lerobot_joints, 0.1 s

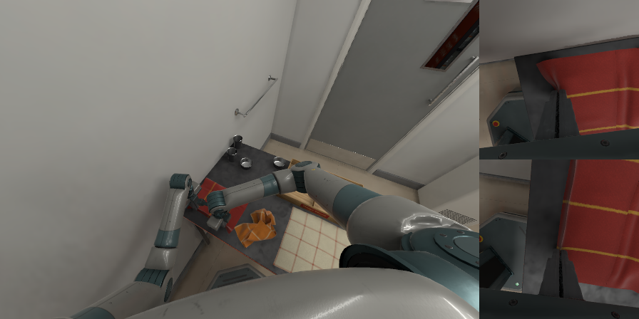R joints 50 15 -99 102 46 -82 45, 400 9 820, 1 -1 -100, 75 -66 2, 2. L joints 12 1 -16 95 5 -105 66, 517 141 820, 2 -2 -100, 75 -66 3, 2. Torso joints 914. Base. Head -12 50. Camera 131 -16 1634, 62 -13 -77, -21 -98 0
{"right_j1.pos": 49.7, "right_j2.pos": 14.9, "right_j3.pos": -99.1, "right_j4.pos": 101.8, "right_j5.pos": 46.4, "right_j6.pos": -82.1, "right_j7.pos": 44.7, "right_grip.pos": 1, "left_j1.pos": 12.0, "left_j2.pos": 1.3, "left_j3.pos": -16.3, "left_j4.pos": 95.3, "left_j5.pos": 5.3, "left_j6.pos": -104.7, "left_j7.pos": 66.1, "left_grip.pos": 2, "t1.pos": 914.0, "forward.pos": 0.0, "left.pos": 0.0, "turn_left.pos": 0.0, "pan.pos": -12.0, "tilt.pos": 50.2}

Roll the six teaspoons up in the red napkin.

{"right_j1.pos": 51.3, "right_j2.pos": 13.7, "right_j3.pos": -99.8, "right_j4.pos": 105.0, "right_j5.pos": 44.6, "right_j6.pos": -87.9, "right_j7.pos": 48.4, "right_grip.pos": 0, "left_j1.pos": 10.9, "left_j2.pos": 1.5, "left_j3.pos": -15.1, "left_j4.pos": 100.3, "left_j5.pos": 6.9, "left_j6.pos": -104.7, "left_j7.pos": 65.7, "left_grip.pos": 4, "t1.pos": 914.1, "forward.pos": 0.2, "left.pos": 0.0, "turn_left.pos": 0.0, "pan.pos": -12.0, "tilt.pos": 50.2}
